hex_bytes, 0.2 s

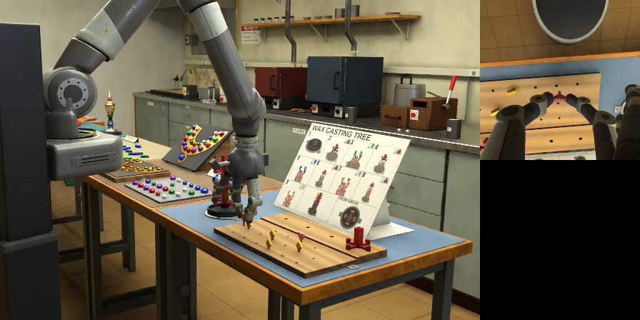R 15 412 1435, -1 100 4, -45 -4 89, 21, tips 0 -24 176, 30 118 163, 0 21 178, -30 118 162. Base. Camera 480, 0 19 98, 100 -1 0

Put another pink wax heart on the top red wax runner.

7B78E36E881B8059C3F5C800800800800800800800800800800800800800800800
